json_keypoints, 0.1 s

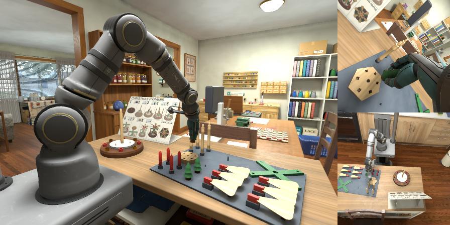R 550 -101 963, 0 -1 -100, 100 9 0, 20, tips 12 21 104, 20 53 106, 5 54 105. Base. Camera -141 -425 1190, 82 54 -16, 55 -83 0
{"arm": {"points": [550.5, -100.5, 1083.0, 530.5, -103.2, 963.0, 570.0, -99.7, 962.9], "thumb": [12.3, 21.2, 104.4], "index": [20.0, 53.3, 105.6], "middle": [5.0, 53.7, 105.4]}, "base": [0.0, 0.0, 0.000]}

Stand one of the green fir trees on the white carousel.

{"arm": {"points": [567.5, -35.8, 1102.4, 555.5, -37.0, 982.3, 580.7, -37.3, 982.5], "thumb": [12.7, 25.8, 103.5], "index": [19.3, 49.7, 104.7], "middle": [4.9, 52.0, 104.7]}, "base": [0.0, -0.1, 0.000]}
